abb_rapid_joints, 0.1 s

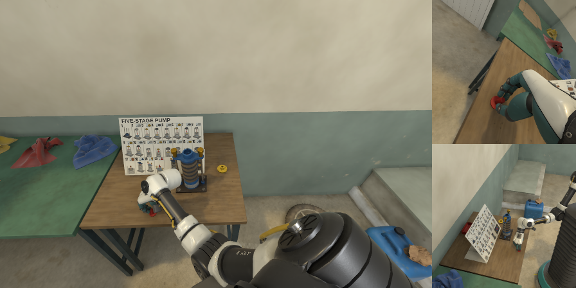R joints 23 -4 74 22 -71 -46, 541 -122 33, 0 0 -100, 71 70 0, 13, tips 16 33 125, 24 61 125, 7 61 125, -10 43 56, -22 41 51. Torso joints 444. Base. Head -42 41. Camera 55 -59 756, 57 -50 -65, -67 -75 0
MoveAbsJ [23.3,-4.1,74.4,22.3,-71.0,-46.4], vmax, fine, tool0;
g_MoveTo 12.7;
Set_thumb [15.7,33.2,124.6];
Set_index [24.0,60.8,125.0];
Set_middle [6.6,61.2,125.4];
Set_ring [-10.1,43.3,55.7];
Set_little [-21.8,41.4,50.8];
Set_torso [444.2];
Set_base [0.0,0.0,0.0];
Set_head [-41.7,40.6];

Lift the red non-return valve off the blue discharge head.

g_MoveTo 37.5;
Set_thumb [15.7,20.2,124.5];
Set_index [24.0,73.1,125.1];
Set_middle [6.6,73.5,125.5];
Set_ring [-10.1,41.1,61.5];
Set_little [-21.4,39.9,55.5];
Set_base [0.0,-0.2,0.0];
